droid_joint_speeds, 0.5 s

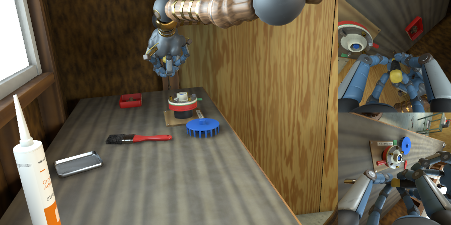R joints 76 60 -83 82 104 -84 -37, 656 -425 1113, 8 72 -69, 76 40 51, 23, tips 0 -21 176, 24 -2 177, -3 22 177, -20 -1 175. L joints -2 66 -78 70 85 -55 -125, 659 -382 1156, -7 -68 -73, 99 -11 1, 56, tips 0 38 179, 37 0 179, 0 -38 179, -38 0 179. Torso joints 567. Base. Camera 863 868 1383, -14 -94 -32, -98 18 -9

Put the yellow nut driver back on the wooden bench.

[0.00, 0.00, 0.00, 0.00, 0.00, 0.00, 0.00, 0.96, 0.000, 0.002, -0.002, -0.002, 0.000, -0.002, 0.002, -0.004, -0.002, 0.001, 0.000, -0.002, 0.13, 0.02, 0.01, 0.17, -0.01, -0.08, 0.06, 0.71, 0.000, 0.000, 0.000, 0.000, 0.000, 0.000, 0.000, 0.000, 0.000, 0.000, 0.000, 0.000, 0.000, 0.000, 0.000, 0.000]
